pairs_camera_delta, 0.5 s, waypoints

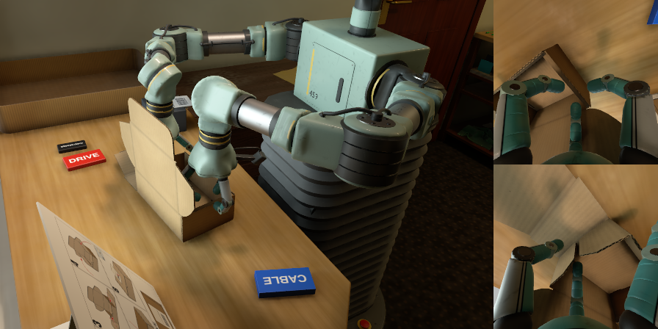R -219 7 1040, -12 85 52, 80 39 -45, 97, tips 0 -30 147, 98 56 127, -21 16 146. L -76 75 874, -11 80 60, 56 54 -63, 38, tips 0 28 132, 23 -13 133, -24 -14 132. Base. Camera 1482, 6 -83 -55

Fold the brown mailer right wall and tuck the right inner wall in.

R: position x=+9 y=-60 z=-37 rotation rx=-0.1 ry=+0.0 rz=+0.0 grip=-3 thumb thumb_x=+0 thumb_y=+3 thumb_z=+0 index index_x=+0 index_y=+0 index_z=-1 middle middle_x=-1 middle_y=-2 middle_z=+1 | L: position x=+0 y=+0 z=+0 grip=+1 thumb thumb_x=+0 thumb_y=+0 thumb_z=+0 index index_x=+0 index_y=+0 index_z=+0 middle middle_x=+0 middle_y=+0 middle_z=+0 | base forward=+0 left=+0 turn_left=+0.0
